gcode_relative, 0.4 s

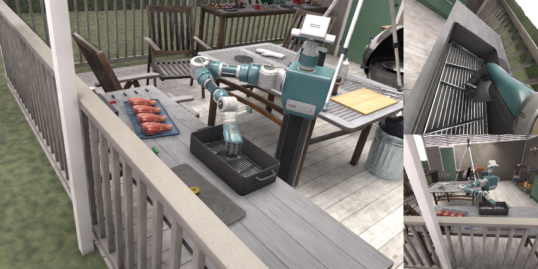R 400 -188 62, 0 0 -100, 74 67 0, 0, tips 15 43 122, 22 54 126, 4 52 123, -12 53 121, -29 51 108. Base. Camera 1641 147 888, -80 -32 -50, -41 91 8

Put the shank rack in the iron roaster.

G91 G1 X0.0 Y0.0 Z0.0 A0.0 B0.0 C0.0 S29.9
M100 (thumb) 0.0 -15.8 1.0
M100 (index) 0.0 13.2 -1.0
M100 (middle) 0.0 14.2 0.7
M100 (ring) -0.5 14.4 0.4
M100 (little) 1.9 19.4 0.1
